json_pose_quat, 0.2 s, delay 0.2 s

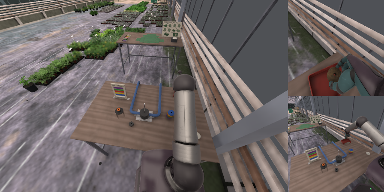R 756 -187 99, 25 10 -96, 35 -94 0, 30, tips 15 17 124, 13 77 125, 7 45 62, -10 44 55, -22 42 50. Base. Camera 22 160 777, 66 5 -75, 8 -100 0
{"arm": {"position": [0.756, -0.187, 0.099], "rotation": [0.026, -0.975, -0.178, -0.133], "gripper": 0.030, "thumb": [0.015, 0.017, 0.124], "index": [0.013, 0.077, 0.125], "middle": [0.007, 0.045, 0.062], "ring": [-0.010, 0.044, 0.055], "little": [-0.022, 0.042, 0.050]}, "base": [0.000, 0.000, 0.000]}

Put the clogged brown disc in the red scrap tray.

{"arm": {"position": [0.758, -0.190, 0.071], "rotation": [0.018, -0.982, -0.127, -0.138], "gripper": 0.015, "thumb": [0.017, 0.056, 0.111], "index": [0.021, 0.037, 0.111], "little": [-0.021, 0.042, 0.050]}}
